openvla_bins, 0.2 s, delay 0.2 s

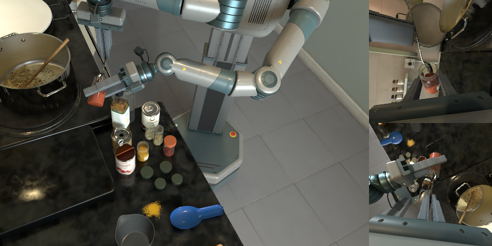R -252 -224 1037, -12 56 82, -98 -18 -2, 7. L -297 -90 1026, -92 39 -4, 5 23 97, 46. Camera 1178, 12 -59 -80

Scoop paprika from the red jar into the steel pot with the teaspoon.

126 138 129 121 127 128 0 128 128 128 128 128 128 72
